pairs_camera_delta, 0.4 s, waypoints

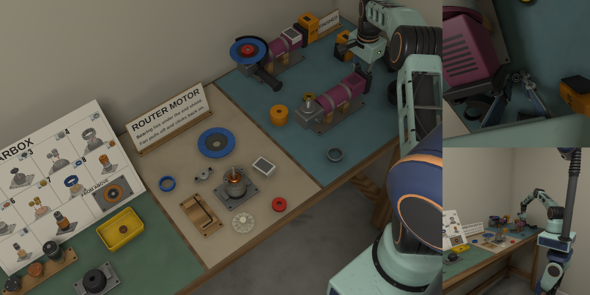R 441 -212 1482, 10 60 80, -57 -62 54, 21. Base. Camera 1118, -10 -60 -80

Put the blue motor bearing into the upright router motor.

position x=+0 y=-5 z=-9 rotation rx=-0.3 ry=+0.1 rz=-0.1 grip=-21 | base forward=+0 left=+0 turn_left=+0.0
